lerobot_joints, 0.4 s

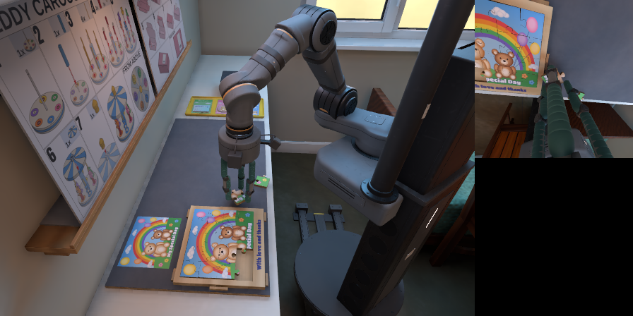R joints -19 -75 28 95 -19 68 -29, 180 430 52, 0 -1 -100, 96 26 0, 46. Torso joints 581. Base. Camera -301 779 633, 64 -46 -61, -58 -82 1
{"j1.pos": -19.3, "j2.pos": -75.0, "j3.pos": 28.3, "j4.pos": 94.5, "j5.pos": -18.7, "j6.pos": 67.7, "j7.pos": -29.3, "grip.pos": 36, "t1.pos": 580.7, "forward.pos": 0.0, "left.pos": 0.0, "turn_left.pos": 0.0}

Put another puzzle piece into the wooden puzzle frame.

{"j1.pos": -32.4, "j2.pos": -72.2, "j3.pos": 35.7, "j4.pos": 80.8, "j5.pos": -20.7, "j6.pos": 74.9, "j7.pos": -54.8, "grip.pos": 28, "t1.pos": 580.4, "forward.pos": -0.1, "left.pos": 0.1, "turn_left.pos": 0.0}
